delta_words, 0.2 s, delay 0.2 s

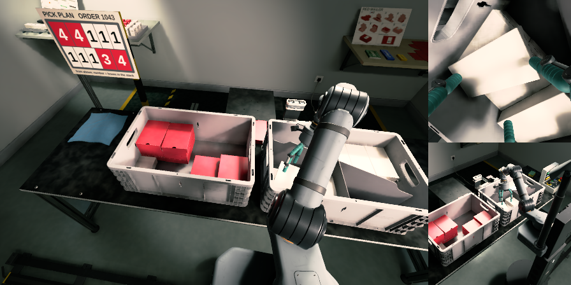R 353 700 458, -20 93 -32, 21 36 91, 118. Base. Head 10 49. Camera 871, 0 75 66, 100 0 0

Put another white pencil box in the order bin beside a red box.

R left 25 down 3 near 19 tipaway 2 ccw 24 tipleft 12 open 2 B500500500
